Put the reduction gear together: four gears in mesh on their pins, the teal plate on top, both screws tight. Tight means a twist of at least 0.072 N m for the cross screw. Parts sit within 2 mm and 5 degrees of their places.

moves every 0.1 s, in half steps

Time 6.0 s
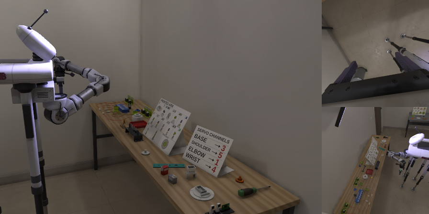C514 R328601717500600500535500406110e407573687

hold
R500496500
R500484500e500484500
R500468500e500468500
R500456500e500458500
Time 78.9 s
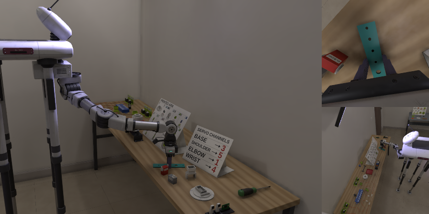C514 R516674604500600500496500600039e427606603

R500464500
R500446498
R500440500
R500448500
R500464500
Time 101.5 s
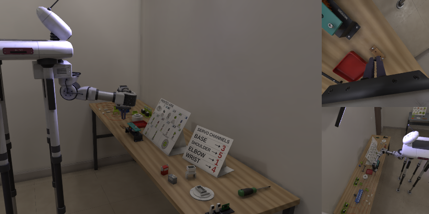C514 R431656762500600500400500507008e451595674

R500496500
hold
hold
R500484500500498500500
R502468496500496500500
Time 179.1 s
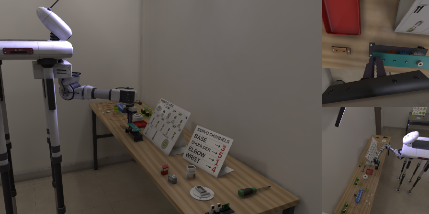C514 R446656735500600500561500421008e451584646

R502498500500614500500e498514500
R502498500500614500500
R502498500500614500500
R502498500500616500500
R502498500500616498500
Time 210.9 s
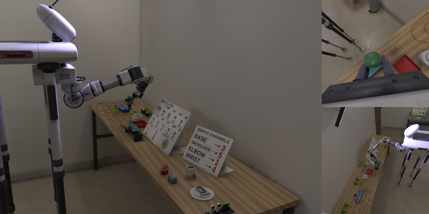C514 R444618735442581504506499600033e463551646

R500502500
hold
hold
R500502498498512500500
R500502500498526500500e509502471
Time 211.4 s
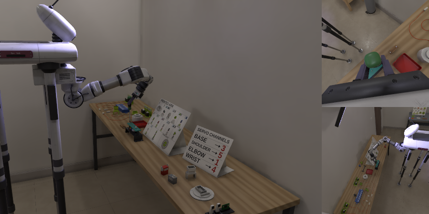C514 R444618735442581509513499599033e463551645

R500502500498534500500e513508458
R500502502498540500500e513508454
R500502502498542500500e511504454
R500500502498540500500
R502500500498534502500e502494468
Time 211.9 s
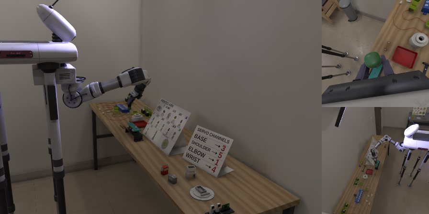C514 R444618736449581529548499588033e466551632

R502500500496526502500e505506475
R500500500496514500500
hold
hold
R500500498498502502500
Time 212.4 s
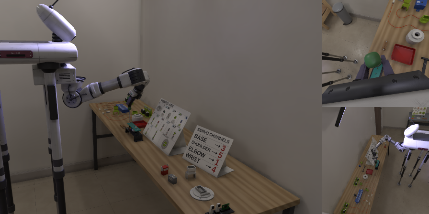C514 R444618736451581533555499584033e466552629

hold
hold
R500500500498510500500
R500500500498522500500e500498484
R502500500498530502500e501500476
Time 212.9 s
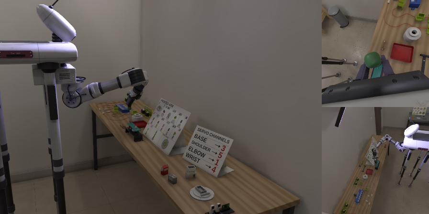C514 R444618736454581537561499579033e466552627

R502500500498532502500e501500476
R500500500496528502500e500498482
R500500500496520502500
R500500500498512502500e499496494
hold
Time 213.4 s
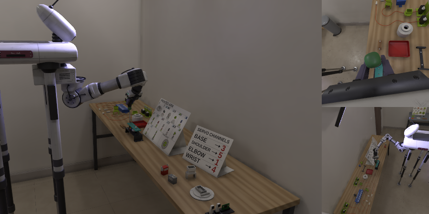C514 R445619736462581545576499565033e466551622

hold
hold
R498488498498496500500
R498476498498490500500
R500460496498490500500
R503460494500488500500
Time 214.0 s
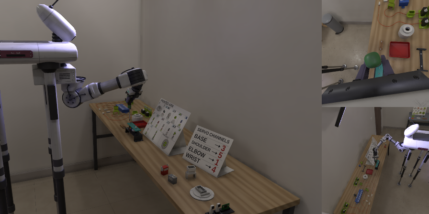C514 R444614736460581542572500569033e466550622

R506472483500474500500
R511488471500458500500
R514496462500446502500
R517500456500440502500
R517500454500438500500
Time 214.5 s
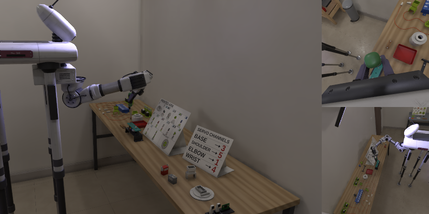C514 R448610728446581523539500592033e468558625

R517500454500438500500
R519500453498438500500
R521500453498438498500
R523500453500438498500
R523500453500438500500
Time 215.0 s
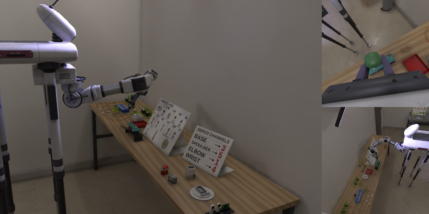C514 R453610715442581490482500598033e469562632

R525500453500438500500e495494527
R525500455500438500500e489472525
R525500455500438500500e486460522
R525498457500438498500e490470515
R525500459500444498500e493478509
